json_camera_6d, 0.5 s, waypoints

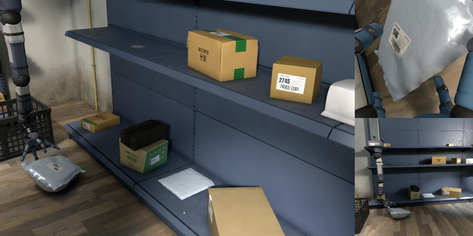R -797 223 2233, 49 85 -22, -53 49 69, 124, tips 0 -70 147, 112 0 131, 0 70 147, -115 0 129. Base. Camera 1217, 1 -93 -38
{"arm": {"position": [-0.797, 0.223, 2.233], "rotation": [-0.693, 0.221, -0.686, -0.532, 0.486, 0.694], "gripper": 0.124, "thumb": [0.000, -0.070, 0.147], "index": [0.112, 0.000, 0.131], "middle": [0.000, 0.070, 0.147], "ring": [-0.115, 0.000, 0.129]}, "base": [0.000, 0.000, 0.000]}

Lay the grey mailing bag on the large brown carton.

{"arm": {"position": [-0.822, 0.231, 2.240], "rotation": [-0.664, 0.132, -0.736, -0.627, 0.438, 0.644], "gripper": 0.123, "thumb": [0.000, -0.070, 0.147], "index": [0.116, 0.000, 0.128], "middle": [0.001, 0.068, 0.147], "ring": [-0.115, 0.000, 0.129]}, "base": [0.000, 0.000, 0.000]}
